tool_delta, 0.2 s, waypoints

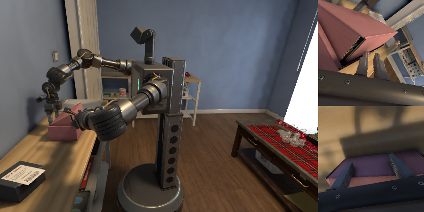R -605 499 943, 2 99 -17, -14 17 98, 80. L -436 450 915, -49 37 79, 56 -56 61, 13. Base. Camera 569, 2 36 93, 100 -5 0

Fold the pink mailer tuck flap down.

R502499486499501500500 L497505497500500500517 B500500501
